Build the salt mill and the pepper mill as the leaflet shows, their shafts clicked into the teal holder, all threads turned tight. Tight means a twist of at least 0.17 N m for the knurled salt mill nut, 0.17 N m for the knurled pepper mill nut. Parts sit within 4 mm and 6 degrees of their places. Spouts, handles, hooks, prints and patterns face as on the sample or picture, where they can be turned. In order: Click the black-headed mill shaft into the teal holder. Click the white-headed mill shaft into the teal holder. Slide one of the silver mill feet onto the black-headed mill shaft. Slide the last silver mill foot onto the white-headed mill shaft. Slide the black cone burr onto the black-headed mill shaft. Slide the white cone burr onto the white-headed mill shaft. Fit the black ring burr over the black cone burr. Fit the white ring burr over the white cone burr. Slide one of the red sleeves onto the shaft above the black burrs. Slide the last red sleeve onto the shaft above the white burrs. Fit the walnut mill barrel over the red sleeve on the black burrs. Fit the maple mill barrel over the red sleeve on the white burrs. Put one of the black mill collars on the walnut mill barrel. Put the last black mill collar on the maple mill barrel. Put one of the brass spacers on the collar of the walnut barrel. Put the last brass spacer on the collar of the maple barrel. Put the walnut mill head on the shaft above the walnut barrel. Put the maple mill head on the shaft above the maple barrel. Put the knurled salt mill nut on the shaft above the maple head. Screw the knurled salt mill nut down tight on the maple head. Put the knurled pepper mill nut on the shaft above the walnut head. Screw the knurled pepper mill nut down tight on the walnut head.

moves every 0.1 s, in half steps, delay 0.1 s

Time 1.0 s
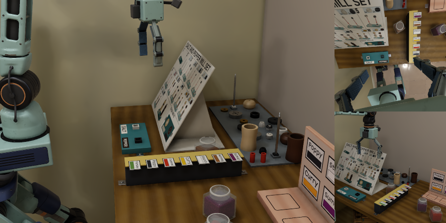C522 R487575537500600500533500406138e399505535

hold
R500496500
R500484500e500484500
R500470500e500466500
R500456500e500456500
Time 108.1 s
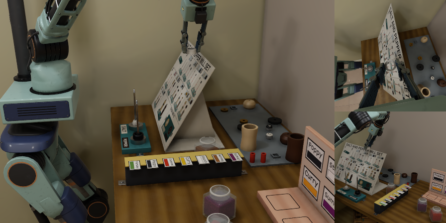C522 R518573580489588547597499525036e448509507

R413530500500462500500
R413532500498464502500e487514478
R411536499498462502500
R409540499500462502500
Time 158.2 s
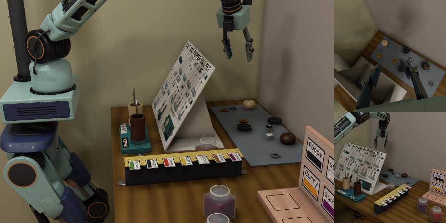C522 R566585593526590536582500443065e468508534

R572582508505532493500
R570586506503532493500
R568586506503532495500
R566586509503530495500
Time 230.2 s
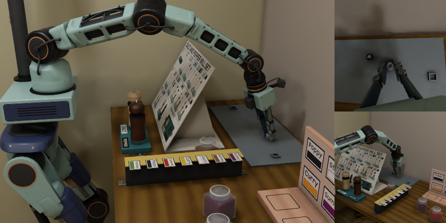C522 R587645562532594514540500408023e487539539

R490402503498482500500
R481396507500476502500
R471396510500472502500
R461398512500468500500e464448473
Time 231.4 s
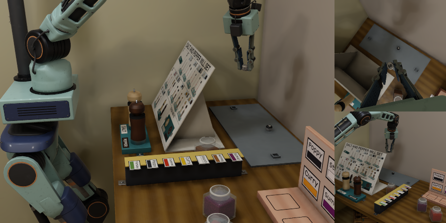C522 R563584569519594529586498449023e464507529

R410450517500462502500e449466481
R404464518500460502500
R401478516500460502500
R397492517501460504500
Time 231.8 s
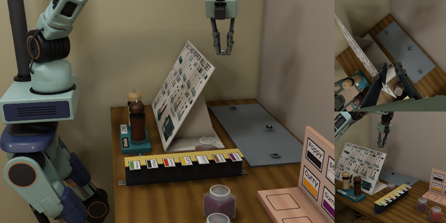C522 R544572573510594532597498476023e453499526

R395504515501462504500
R395518513500462502500
R396526511500462502500e451484481
R395532511501462504500e455490480
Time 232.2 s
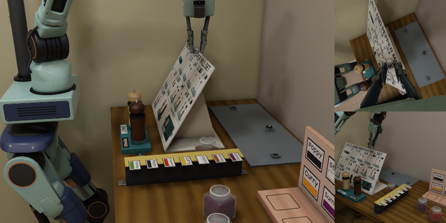C522 R522572576500594534600498504023e440492524

R396536509501462504500e457492482
R396540511500462502500e459494484
R398542511500464502500
R398544509500466502500
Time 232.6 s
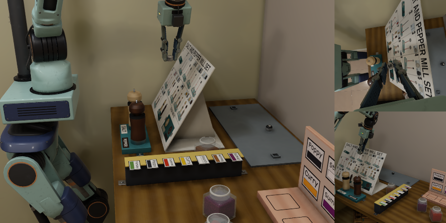C522 R496581579489594532594499535023e427489519

R400544508500468502500
R406550509500472502500
R416554508500474502500
R444558504500480502500
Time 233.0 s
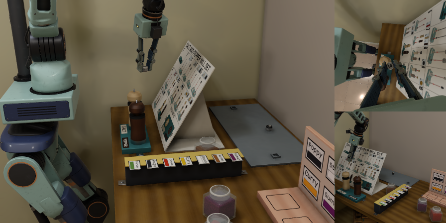C522 R478590581483594529585499553023e422489517

R474552502500488502500
R494532501500494500500
hold
hold
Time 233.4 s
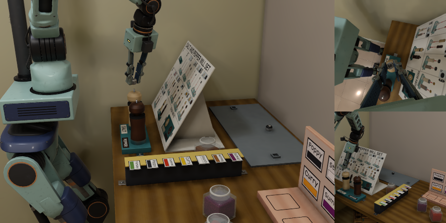C522 R470600582479594527578500562023e425491515

hold
R503504495
R503510493500500502500
R503518493
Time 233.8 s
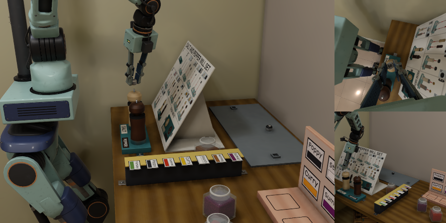C522 R470601581480594527578499562023e425491515

R502522498
R500520500
R500516500
R500510500
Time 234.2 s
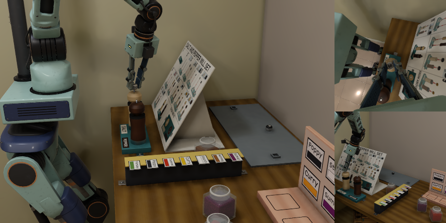C522 R470605581479594527578500562023e428493514

hold
hold
R500504500500500500510
hold
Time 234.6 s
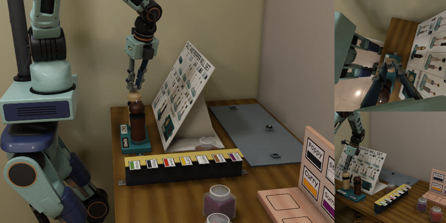C522 R470606581479594527578500562023e429493514

hold
R500500500
R500500500493500495500
R500500502484500486500
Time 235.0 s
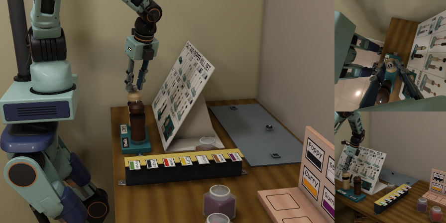C522 R470606581479594527578500562033e429493514

R497498505477500481500
R496498503475500481500
R498500502475500481500
R499500504475500479500
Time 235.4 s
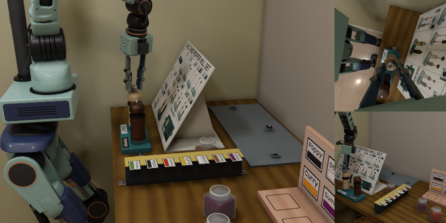C522 R470606581492599510578500562033e423485527

R496500503482490484500
R498500500491472493500e494494513
R502500498500446500500
R502498500500416502500e530524439
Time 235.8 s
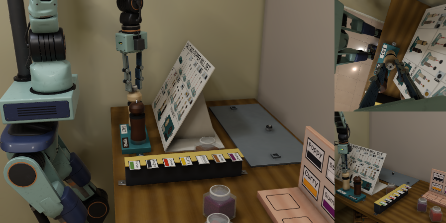C522 R470606582501600499563500578033e419481535

R500498500500396502500
R500500500500390502500e542540427
R502500498500390502500
R500500500498390500500
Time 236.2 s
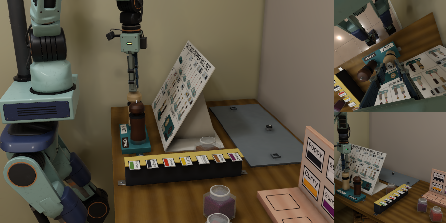C522 R470606582500600500488500599033e428489519

R500500500498392500500
R500500500498392502500e545558447
R502500500500406502500
R502500500500432502500e539556460
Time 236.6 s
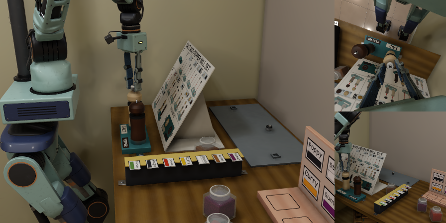C522 R470606582501600500426501568033e436499510

R500500500498458500500e538550466
R500502500500482500500
hold
hold
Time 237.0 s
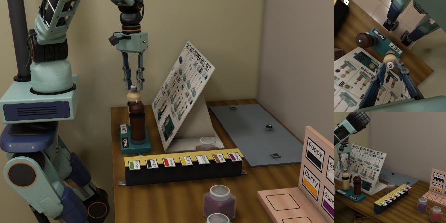C522 R470606582501600500411501546033e443509503

hold
R500500500500502500467
hold
hold
hold
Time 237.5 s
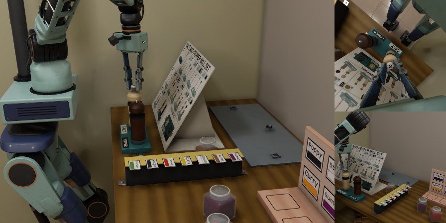C522 R469606582501600500412501547024e442509503

hold
hold
R500500500500516500500
R500500500500544500500
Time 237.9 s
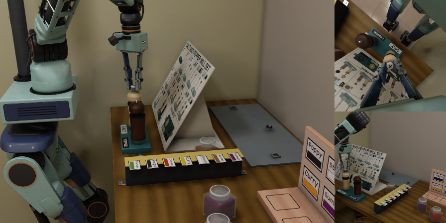C522 R470606582501600500412501547023e442509503

R500500500500572498500
R498500500500596498500
R498500500500606498500e455438551
R498500500500610498500
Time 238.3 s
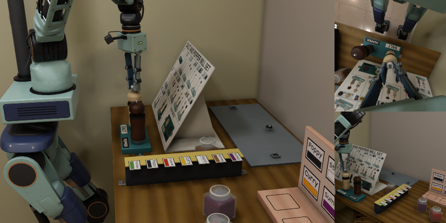C522 R470606582500600500445501583023e437501508

R498500500500612498500
R498500500500612498500e451444570
R498500500500610498500
R498500500500612498500
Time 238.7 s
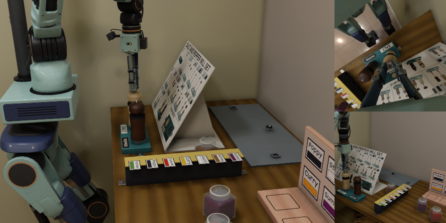C522 R470606582500600500524500597023e427488521

R498500500500612498500e457460579
R496502503500610498500
R496502503500610498500e463474578
R496502503502612498500
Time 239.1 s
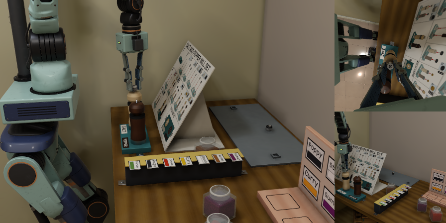C522 R470606581501600499588500548023e418480538

R496502503502612498500e473486563
R496502503500612500500
R496502503500612500500
R496502503500610498500
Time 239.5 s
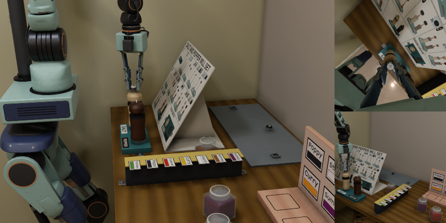C522 R470606581501600499594499466023e412476552

R496502503500610498500
R496502503500608498500e492498517
R496502503500612498500
R496502503500612498500
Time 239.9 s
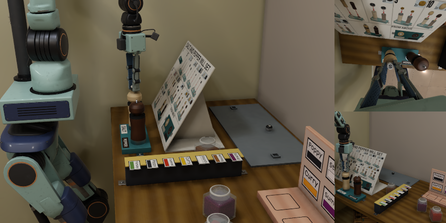C522 R470606581501600499539499408023e411476556

R496504503500610500500
R496504503500610500500
R496504503500610498500
R496504503500610498500
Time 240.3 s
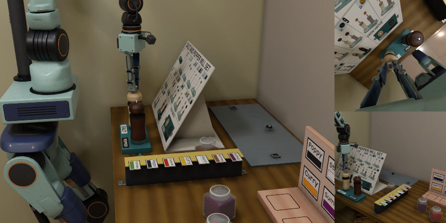C522 R470606581500600499457500410023e411476557

R496504503500612498500
R496504503500612498500
R496504501502610498500
R496504501502608498500
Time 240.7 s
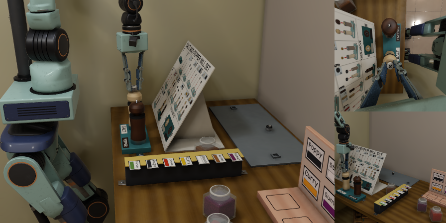C522 R470606581501600499404500471023e411476558

R496504503500610500500
R496504503500610500500
R494504501500600498500
R494504501500586498500
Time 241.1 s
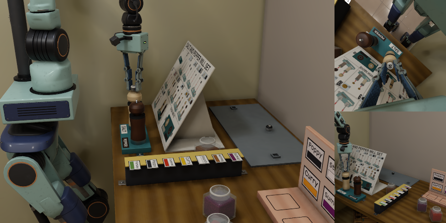C522 R470606581500600499414501551023e411476558

R494504503500560500510
R494504503500528500500
hold
R500498498
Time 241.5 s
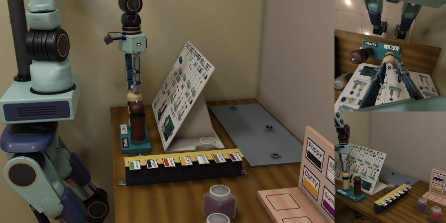C522 R469607582501600499445501584033e411476558

hold
hold
hold
R500500500500460502500e499500508
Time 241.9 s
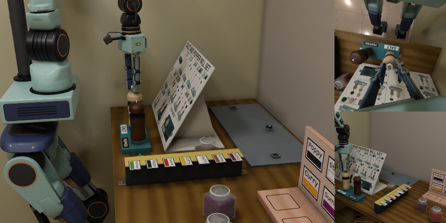C522 R469606582501600500445501584033e410476557

R500500500500420502500
R500500500500400502500
R500500500500392502500
R502500500500390500500e500500498
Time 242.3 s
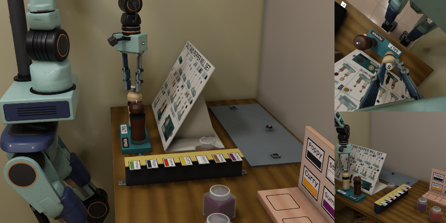C522 R469606582500600499408500540033e410476558

R502500502500388500500
R500500500500388502500
R500500500500390502500
R500500500500388502500
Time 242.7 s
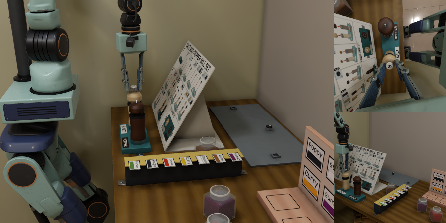C522 R470606582501600499409500459033e411476557

R500500500500388502500e501500494
R500498500500390502500
R500498500500390502500
R500500500500386502500e509502480
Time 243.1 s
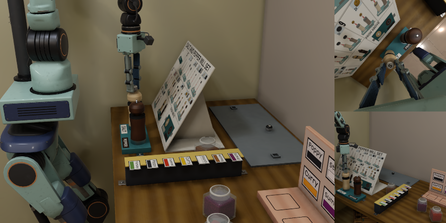C522 R469606582501600500480500402033e412476553

R502500500500390502500
R500500500498390500500
R500500500500388500500e522512444
R500500498500390502500
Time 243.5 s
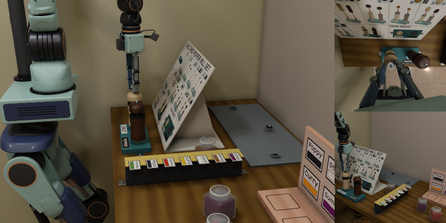C522 R469606582501600500559499419033e415478544

R502500498498388502500
R502500500498388500500
R500498500500388500500
R500498500500388502500
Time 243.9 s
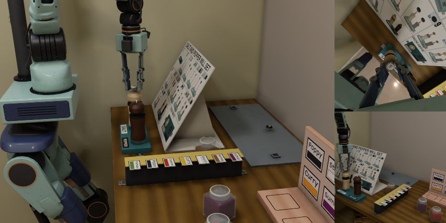C522 R469606582501600500598499479033e421482532

R502500500498390502500
R502500500498390502500
R500500500498388502500e542552441
R500500500500390500500
